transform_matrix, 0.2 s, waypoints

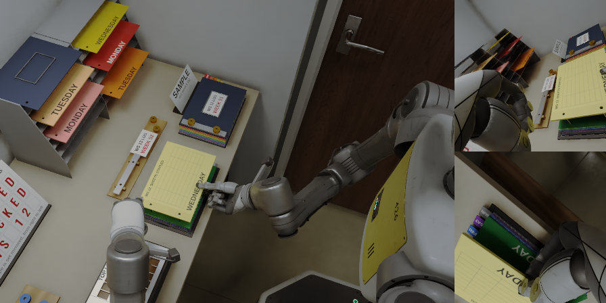R 527 -103 69, 99 0 -10, -10 -8 -99, 0, tips 18 45 134, 18 58 136, 7 49 68, -11 46 60. L 618 90 161, 13 -23 -96, -49 83 -27, 0, tips 25 -67 94, 24 -58 109, 6 -43 69, -11 -41 63. Base. Camera 346 483 1128, 12 -56 -82, -95 -31 8
right matrix: 0.004 -0.101 0.995 0.527 -0.997 -0.081 -0.005 -0.103 0.081 -0.992 -0.101 0.069; gripper: 0.000; thumb: 0.018 0.045 0.134; index: 0.018 0.058 0.136; middle: 0.007 0.049 0.068; ring: -0.011 0.046 0.060
left matrix: -0.864 -0.487 0.132 0.618 -0.504 0.832 -0.233 0.090 0.003 -0.268 -0.963 0.161; gripper: 0.000; thumb: 0.025 -0.067 0.094; index: 0.024 -0.058 0.109; middle: 0.006 -0.043 0.069; ring: -0.011 -0.041 0.063
base: 0.000 0.000 0.000

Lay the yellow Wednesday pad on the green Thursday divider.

right matrix: 0.002 -0.102 0.995 0.528 -0.997 -0.082 -0.007 -0.103 0.083 -0.991 -0.102 0.063; thumb: 0.023 0.085 0.111; index: 0.028 0.013 0.106; middle: 0.007 0.049 0.067; ring: -0.011 0.046 0.061
left matrix: -0.864 -0.487 0.132 0.618 -0.504 0.832 -0.233 0.090 0.004 -0.268 -0.963 0.161; thumb: 0.024 -0.065 0.103; index: 0.023 -0.051 0.075
